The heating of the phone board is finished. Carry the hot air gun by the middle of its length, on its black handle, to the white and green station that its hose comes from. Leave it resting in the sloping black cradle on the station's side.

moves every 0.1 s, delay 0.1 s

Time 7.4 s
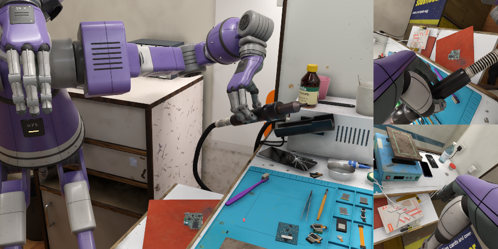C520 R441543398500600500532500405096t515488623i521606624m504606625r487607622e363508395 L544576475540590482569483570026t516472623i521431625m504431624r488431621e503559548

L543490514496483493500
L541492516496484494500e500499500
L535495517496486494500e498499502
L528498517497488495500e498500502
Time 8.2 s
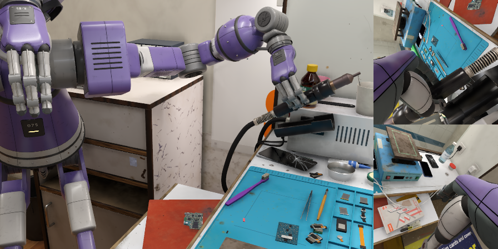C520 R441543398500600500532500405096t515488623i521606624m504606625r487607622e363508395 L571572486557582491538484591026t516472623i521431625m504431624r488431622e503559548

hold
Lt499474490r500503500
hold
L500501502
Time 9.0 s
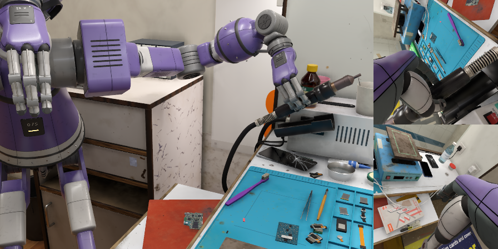C520 R441543398500600500532500405096t515488623i521606624m504606625r487607622e363508395 L573575489557581491537484591026t516472623i521431625m504431624r487431622e501561549

L505515504
L504513502
L503510501
L502507500
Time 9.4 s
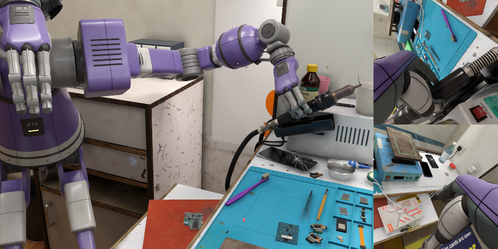C520 R441543398500600500532500405096t515488623i521606624m504606625r487607622e363508395 L575582491557581491538483591026t516472623i521431625m504431624r487431622e501562549

L502504499
L501503499t499485495i500510497m500504499r500502500
L499501498t500499500i500501500m500501500r500501500
L499500498t500501500i500499500m500499500r500499500
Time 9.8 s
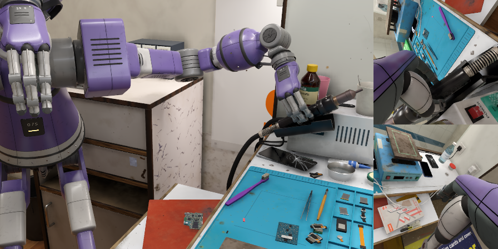C520 R441543398500600500532500405096t515488623i521606624m504606625r487607622e363508395 L576584491557581491538483591027t516472623i521431625m504431624r487431622e501563549

L499499498t500501500i500498500m500498500r500498500
Lt500500499i500498500m500497500r500497500
Lt500503500m500498500r500496500
Lt499504500r500498500
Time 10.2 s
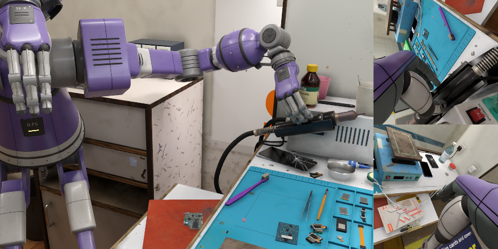C520 R441543398500600500532500405096t515488623i521606624m504606625r487607622e363508395 L576583490557581491538483591030t516474623i521429625m504429624r487429622e501563549

Lt499503501m500500501
Lt499502501
hold
hold
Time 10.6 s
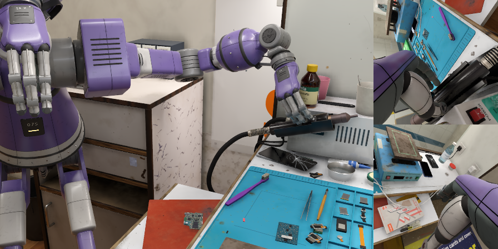C520 R441543398500600500532500405096t515488623i521606624m504606625r487607622e363508395 L576583490557581491538483591035t515478624i521429625m504428625r487427622e501563549

hold
hold
L497495500t500501500i500499500m500499500
L492488500
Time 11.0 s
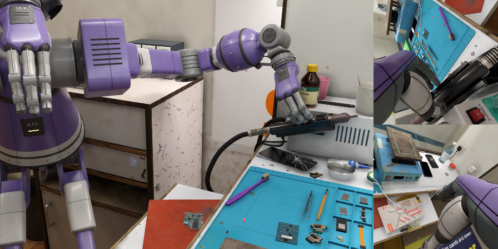C520 R441543398500600500532500405096t515488623i521606624m504606625r487607622e363508395 L576583490557581491538483591035t515478624i521429625m504428625r487427622e501563549

L488480498
L485474495t500503500i500497500m500498500r500497500e499492503
L483469489t500508500i500492500m500492500r500492500e502489501
L481467484t500513500i500487500m500487500r500488500
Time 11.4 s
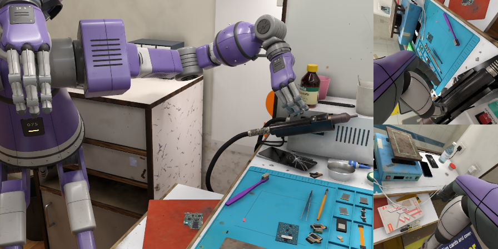C520 R441543398500600500532500405096t515488623i521606624m504606625r487607622e363509395 L570574489557581491538483591038t515480624i521427625m504426625r487426622e501560550

L481467477t500517500i500483500m500483500r500483500
L483472473t500518500i500483500m500482500r500483500
L486482473t500519500i500482500m500482500r500482499
L488490477t500516499i500487500m500484500r500487499
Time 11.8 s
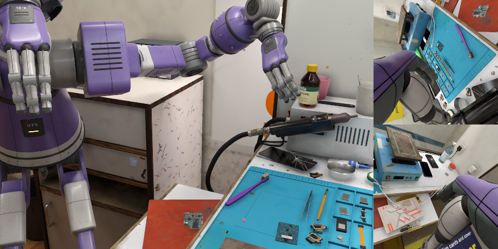C520 R441543398500600500532500405096t515488623i521606624m504606625r487607622e363508395 L562561479558581491538483591078t515499625i521407625m504406626r487407622e505556547

L493496486r500491499
Li500496499r500494500
hold
hold
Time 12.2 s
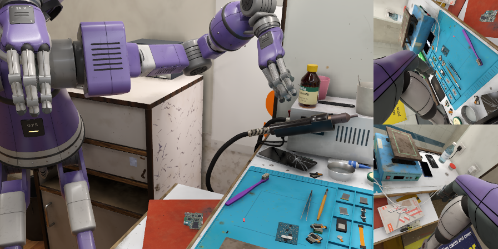C520 R441543398500600500532500405096t515488623i521606624m504606625r487607622e363508395 L559560474558581491538483591096t515512623i521396625m504394626r487394621e506556545

hold
hold
hold
hold
hold
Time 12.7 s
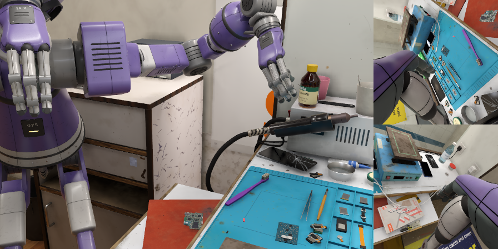C520 R441543398500600500532500405096t515488623i521606624m504606625r487607622e363508395 L560560474557581491538483591096t515512623i521394624m504394626r487393622e506556545

hold
hold
hold
hold
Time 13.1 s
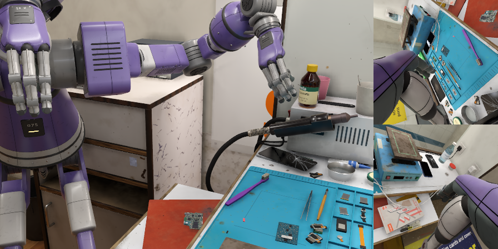C520 R441543398500600500532500405096t515488623i521606624m504606625r487607622e363508395 L560560474557581491538483591096t515512623i521394624m504394626r487393622e506556545

hold
hold
hold
hold
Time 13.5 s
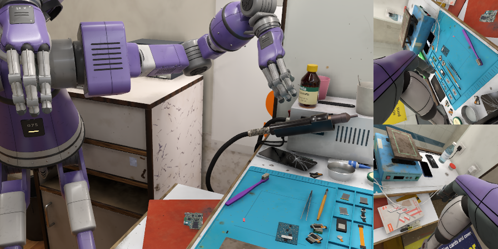C520 R441543398500600500532500405096t515488623i521606624m504606625r487607622e363508395 L560560474557581491538483591096t515512623i521394624m504394626r487393622e506556545

done
